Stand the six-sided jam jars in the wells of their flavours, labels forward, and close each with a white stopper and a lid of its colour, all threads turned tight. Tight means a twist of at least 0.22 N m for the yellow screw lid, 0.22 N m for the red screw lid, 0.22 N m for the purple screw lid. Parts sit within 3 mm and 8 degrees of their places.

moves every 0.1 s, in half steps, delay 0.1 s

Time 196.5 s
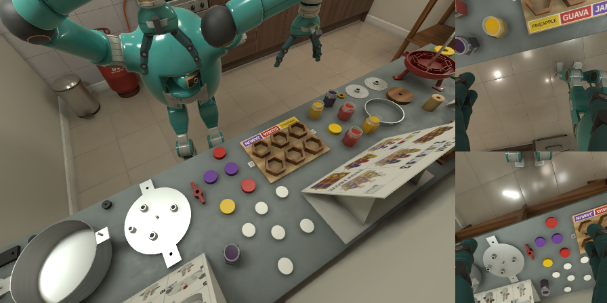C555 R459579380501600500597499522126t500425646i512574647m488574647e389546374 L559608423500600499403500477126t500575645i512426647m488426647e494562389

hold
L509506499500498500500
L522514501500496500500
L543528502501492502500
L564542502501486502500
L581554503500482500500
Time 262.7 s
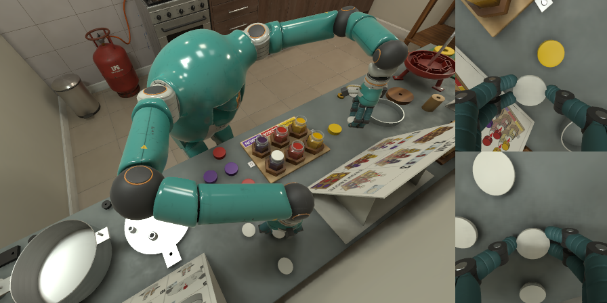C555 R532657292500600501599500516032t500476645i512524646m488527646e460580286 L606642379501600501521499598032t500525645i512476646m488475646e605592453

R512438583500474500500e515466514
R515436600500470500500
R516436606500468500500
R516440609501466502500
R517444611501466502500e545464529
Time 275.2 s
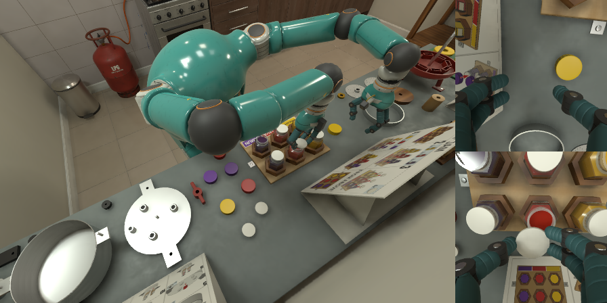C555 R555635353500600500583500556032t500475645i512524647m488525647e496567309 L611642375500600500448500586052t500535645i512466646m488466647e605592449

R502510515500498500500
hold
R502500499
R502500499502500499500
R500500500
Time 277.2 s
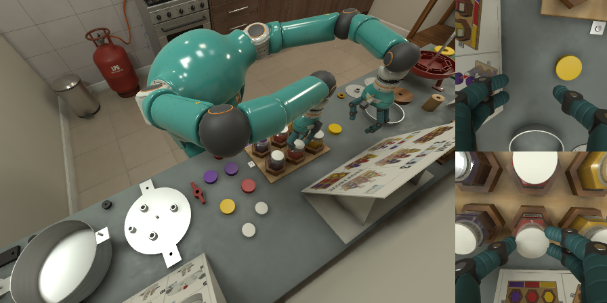C555 R555642355500600500582500557032t500475645i512523646m488525646e498571309 L611642375500600500448500586052t500535645i512466646m488466647e605592449

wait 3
Rt500516495i500488496m500486496
R500500500t500508498i500494498m500493498
R500498500t500499500i500500501m500500501
Rt500498500i500502500m500502500
Rt500497500i500503500m500503500
Rt500497500i500504500m500504500
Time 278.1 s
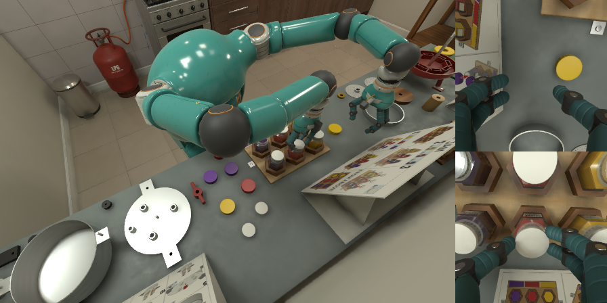C555 R555642355500600500582500557037t500472645i512525647m488527647e498571309 L611642375500600500448500586052t500535645i512466646m488466647e605592449

R499498498t500492500i500510500m500508500 L499500498
R498490497t500493500i500508500 L494496490500502500500
R493480492m500505500 L485490479500504500500
R482470478497502499500 L473484462500508500500
R469464463498506501500 L464478447500510500500
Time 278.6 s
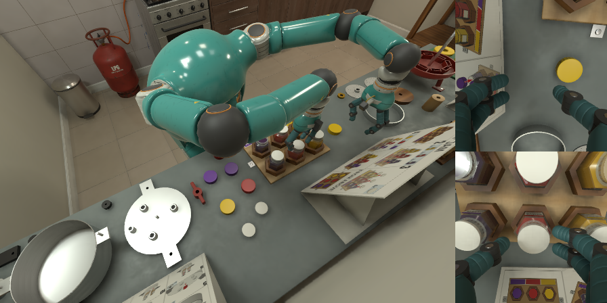C555 R553638352500600499583500556052t500465645i512534647m488534647e495569307 L608640371500600500451500587052t500535645i512466646m488466647e605592444

R458466453500508500500 L459474438500510500500
R455474448500506500500e441484467 L461476442500510500500
R462486455500504500500 L469482456500508500500
R475496470500504500500 L481488472500506500500
R487500487 L492494486
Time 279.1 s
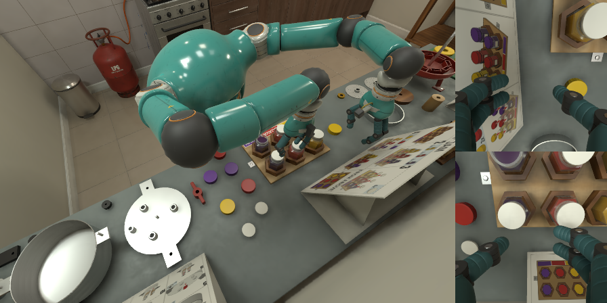C555 R543632341501600500585500552052t500465645i512534647m488534647e482566300 L600635358500600500458500591052t500535645i512466646m488466647e602590430

L498498497
R500500500
hold
B499500499
B495499490
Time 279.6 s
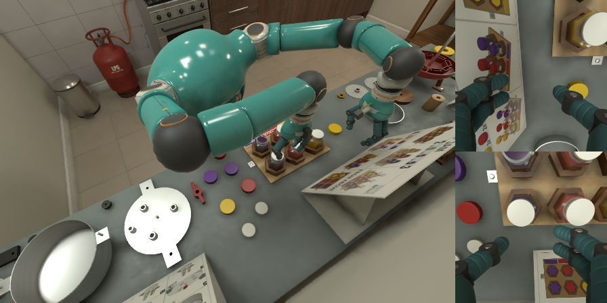C555 R542632340500600500586500552052t500465645i512534647m488534647e481566299 L599635357500600500459500591052t500535645i512466646m488466647e602590430

B487497475
B477495458
B469494445
B465494437
B465495436
